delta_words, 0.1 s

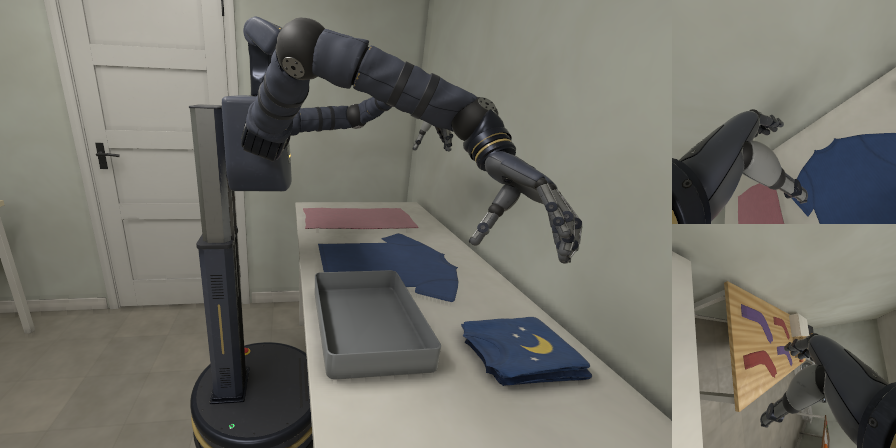R 271 197 468, -26 85 -46, 77 -10 -63, 96, tips 15 -12 123, 21 106 124, 4 106 125, -13 107 122, -28 104 102. L 334 161 1218, 0 100 0, -99 0 -12, 96, tips 15 12 123, 21 -106 124, 4 -106 125, -13 -107 122, -28 -104 102. Base. Camera 592, 1 35 94, 100 -4 0

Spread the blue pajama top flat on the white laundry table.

R left 12 down 17 near 16 tipnear 7 ccw 14 tipleft 9t500500500r500500500 L right 0 B500500500
